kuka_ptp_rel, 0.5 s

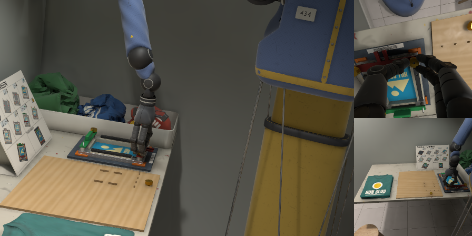R joints 42 97 -109 129 -26 -31 98, 184 -557 72, 0 0 -100, 100 7 0, 14, tips 0 -20 176, 15 17 178, -15 16 177. Torso joints 946. Camera 2032 233 803, -90 -33 -28, -38 92 15

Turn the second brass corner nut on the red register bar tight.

PTP_REL {A1 2.10, A2 -0.16, A3 -1.66, A4 0.15, A5 -0.82, A6 -0.28, A7 51.57}
GRIP(0.5)
SET_thumb({thumb_x 0.0, thumb_y -9.9, thumb_z 3.4})
SET_index({index_x 0.0, index_y 6.7, index_z 2.7})
SET_middle({middle_x 0.0, middle_y 5.2, middle_z 2.1})
